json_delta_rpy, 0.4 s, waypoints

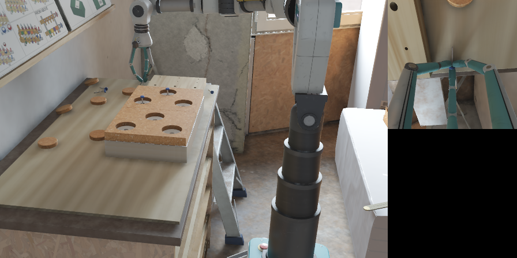R 634 -485 21, 0 0 -100, 82 -57 -1, 5, tips 0 -8 199, 6 4 199, -9 5 200. Base. Camera 170 1370 690, 12 -90 -43, -99 -14 1

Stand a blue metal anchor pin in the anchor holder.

{"arm": {"position": {"x": -15.7, "y": 15.9, "z": 33.1}, "rotation": {"roll": 5.8, "pitch": 2.5, "yaw": -16.8}, "grip": 0.00, "thumb": {"thumb_x": 0.0, "thumb_y": 3.5, "thumb_z": -1.2}, "index": {"index_x": -5.2, "index_y": -2.9, "index_z": -2.1}, "middle": {"middle_x": 7.0, "middle_y": -4.0, "middle_z": -2.0}}, "base": {"forward": 0.0, "left": -0.1, "turn_left": 0.0}}
